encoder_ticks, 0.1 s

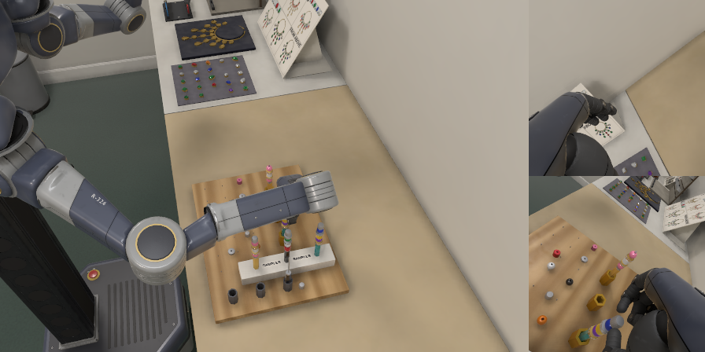R joints 37 75 -82 47 112 -82 -84, 575 -210 146, -3 3 -100, 0 100 3, 10, tips 17 29 106, 18 65 108, 6 43 74, -10 40 66, -22 39 59. L joints 47 76 -28 93 51 -115 13, 505 338 417, 0 0 -100, -100 0 0, 96, tips 15 12 123, 21 -106 124, 4 -106 125, -13 -107 122, -28 -104 102. Torso joints 628. Base. Camera 390 -814 974, 15 65 -74, 97 -23 -1
2463,2902,1120,2577,3325,1116,1089,10,17,29,106,18,65,108,6,43,74,-10,40,66,-22,39,59,2586,2916,1734,3110,2633,734,2194,96,15,12,123,21,-106,124,4,-106,125,-13,-107,122,-28,-104,102,628,0,0,2048

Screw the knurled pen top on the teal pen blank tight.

2460,2903,1121,2572,3326,1115,1087,11,17,29,106,18,65,108,6,44,74,-10,40,66,-21,40,59,2586,2916,1734,3110,2633,735,2194,96,15,12,123,21,-106,124,4,-106,125,-13,-107,122,-28,-104,102,628,0,0,2048
